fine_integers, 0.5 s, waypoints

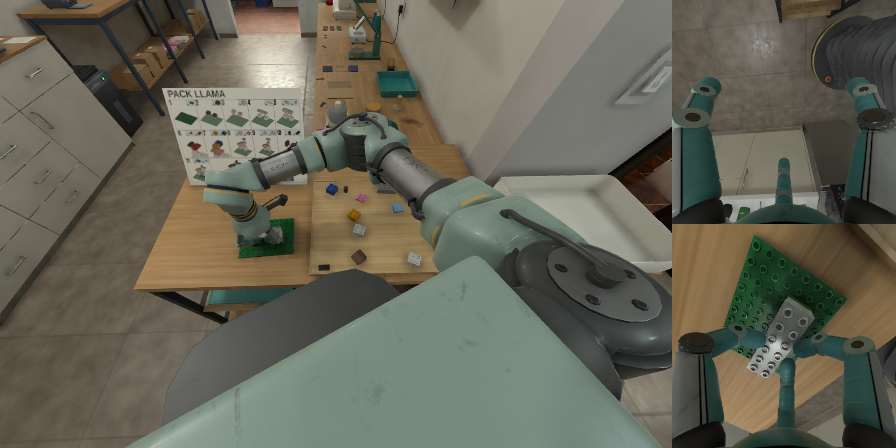R 470 5 888, 13 -6 -99, -92 36 -14, 28, tips 0 -30 133, 13 12 129, -13 12 129. L 290 449 1166, 0 0 -100, 0 -100 0, 142, tips 0 82 147, 71 -41 147, -71 -41 147. Base. Head -27 56. Camera 87 -30 1439, 50 -25 -83, -45 -89 0
47032,498,88798,-17273,25302,-1900,2781,0,-3018,13284,1312,1217,12898,-1277,1218,12862,29022,44930,116627,31392,14,-26,14210,0,8201,14657,7110,-4104,14653,-7109,-4104,14653,0,0,0,-4681,9778

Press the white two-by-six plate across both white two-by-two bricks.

47079,464,89029,-17390,25452,-1508,4971,0,-3313,13383,2900,1801,13540,-2919,1851,13503,29085,44942,116621,31403,13,-27,14210,0,8202,14656,7110,-4104,14652,-7109,-4105,14652,9,22,4,-4675,9778
